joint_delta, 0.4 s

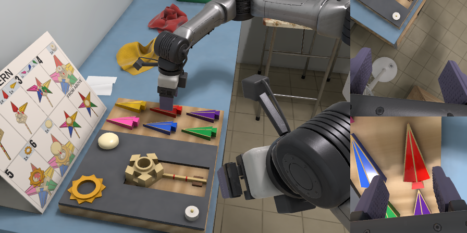R joints 82 46 -91 100 -99 83 65, 542 -235 91, 6 -1 -100, -16 -99 0, 62. L joints 80 75 -49 123 -60 85 -22, 391 290 349, 14 -56 -82, -97 -25 0, 94. Torso joints 298. Base. Camera 500 608 713, 2 -77 -63, -100 -3 0

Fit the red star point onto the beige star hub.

R495506500483527507492500 L499501499501499499499500 B500500500
